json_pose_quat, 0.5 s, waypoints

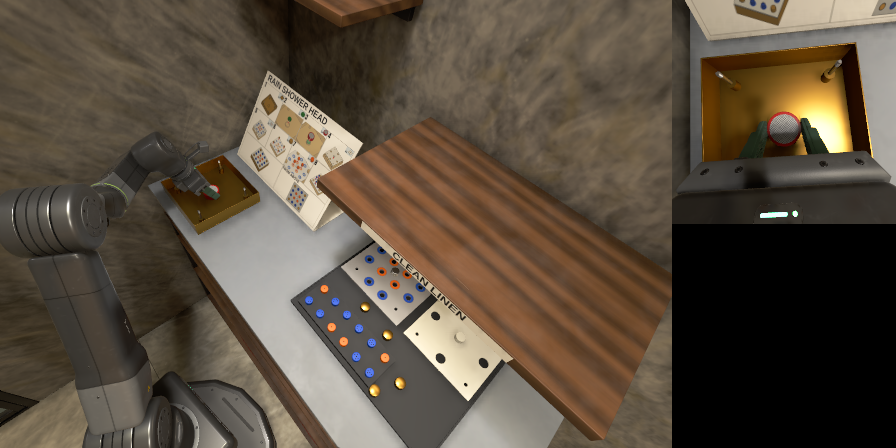R 556 396 33, 44 -7 -90, -16 -99 0, 47. Base. Camera 216 -278 803, 52 32 -79, 63 -77 10
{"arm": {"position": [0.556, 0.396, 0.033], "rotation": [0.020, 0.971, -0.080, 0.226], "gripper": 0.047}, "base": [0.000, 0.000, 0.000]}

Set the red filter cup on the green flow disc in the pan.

{"arm": {"position": [0.556, 0.396, 0.025], "rotation": [0.020, 0.971, -0.079, 0.226], "gripper": 0.037}}
